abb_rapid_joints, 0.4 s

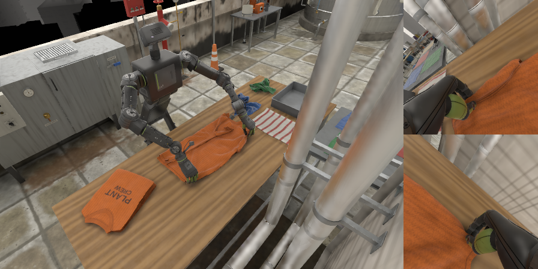R joints 85 38 -119 71 62 -33 58, 623 -273 34, -3 -1 -100, 100 0 -3, 0, tips 16 45 121, 20 59 126, 4 58 125, -13 53 122, -28 55 109. L joints 56 34 -65 71 38 -59 47, 630 240 38, -4 -1 -100, -99 -12 4, 0, tips 15 -44 122, 20 -59 126, 4 -57 124, -12 -52 122, -27 -54 109. Torso joints 459. Base. Camera 1244 -748 1113, -54 49 -68, 70 71 -4
T_ROB_R: MoveAbsJ [85.4,38.2,-119.4,71.4,61.8,-32.5,57.6], vmax, fine, tool0;
T_ROB_R: g_MoveTo 0.0;
T_ROB_R: Set_thumb [15.8,45.3,121.5];
T_ROB_R: Set_index [19.7,59.5,125.6];
T_ROB_R: Set_middle [3.8,58.1,124.9];
T_ROB_R: Set_ring [-12.7,53.1,121.9];
T_ROB_R: Set_little [-28.0,54.6,109.1];
T_ROB_L: MoveAbsJ [56.4,34.3,-65.2,71.0,38.3,-58.7,47.1], vmax, fine, tool0;
T_ROB_L: g_MoveTo 0.0;
T_ROB_L: Set_thumb [15.5,-43.7,122.2];
T_ROB_L: Set_index [19.5,-58.7,125.6];
T_ROB_L: Set_middle [3.9,-57.4,124.3];
T_ROB_L: Set_ring [-12.4,-52.2,121.9];
T_ROB_L: Set_little [-27.5,-54.2,109.0];
Set_torso [458.8];
Set_base [0.0,0.0,0.0];

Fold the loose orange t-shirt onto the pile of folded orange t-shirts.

T_ROB_R: MoveAbsJ [90.3,38.5,-121.0,72.2,78.2,-39.3,45.1], vmax, fine, tool0;
T_ROB_R: Set_thumb [18.8,66.1,111.1];
T_ROB_R: Set_index [19.7,41.3,118.4];
T_ROB_R: Set_middle [4.3,50.5,121.4];
T_ROB_R: Set_ring [-12.6,53.7,121.8];
T_ROB_R: Set_little [-27.9,54.3,109.0];
T_ROB_L: MoveAbsJ [59.6,36.3,-64.0,73.6,48.4,-67.9,40.1], vmax, fine, tool0;
T_ROB_L: Set_thumb [18.7,-66.4,110.9];
T_ROB_L: Set_index [19.6,-40.5,118.3];
T_ROB_L: Set_middle [4.6,-51.0,121.3];
T_ROB_L: Set_ring [-12.4,-52.9,121.8];
T_ROB_L: Set_little [-27.5,-54.1,109.0];
Set_base [0.1,0.0,0.0];
